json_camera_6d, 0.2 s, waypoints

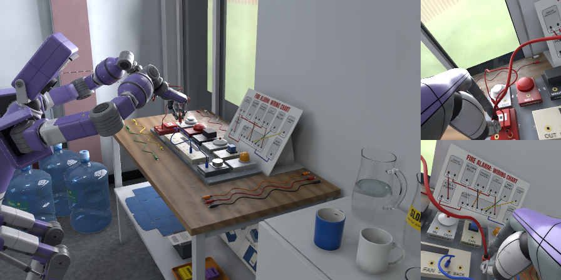R -127 -96 1697, 7 88 47, 99 -13 10, 0, tips 16 36 124, 16 57 126, 7 45 63, -10 43 55. L -276 -215 1999, 14 93 33, -70 33 -63, 0, tips 15 -36 124, 16 -58 125, 6 -45 63, -10 -43 56. Base. Camera 1552, 1 -93 -36
{"right": {"position": [-0.127, -0.096, 1.697], "rotation": [-0.145, -0.458, 0.877, 0.987, -0.130, 0.095], "gripper": 0.000, "thumb": [0.016, 0.036, 0.124], "index": [0.016, 0.057, 0.126], "middle": [0.007, 0.045, 0.063], "ring": [-0.010, 0.043, 0.055]}, "left": {"position": [-0.276, -0.215, 1.999], "rotation": [0.702, 0.140, -0.698, -0.698, 0.333, -0.634], "gripper": 0.000, "thumb": [0.015, -0.036, 0.124], "index": [0.016, -0.058, 0.125], "middle": [0.006, -0.045, 0.063], "ring": [-0.010, -0.043, 0.056]}, "base": [0.000, 0.000, 0.000]}

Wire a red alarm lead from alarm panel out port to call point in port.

{"right": {"position": [-0.141, -0.119, 1.749], "rotation": [-0.125, -0.536, 0.835, 0.991, -0.115, 0.074], "gripper": 0.000, "thumb": [0.018, 0.051, 0.118], "index": [0.018, 0.042, 0.120], "middle": [0.007, 0.045, 0.063], "ring": [-0.010, 0.042, 0.056]}, "left": {"position": [-0.277, -0.224, 2.018], "rotation": [0.706, 0.058, -0.706, -0.681, 0.332, -0.653], "gripper": 0.000, "thumb": [0.016, -0.043, 0.122], "index": [0.017, -0.051, 0.123], "middle": [0.006, -0.044, 0.063], "ring": [-0.010, -0.043, 0.056]}, "base": [0.000, 0.000, 0.000]}
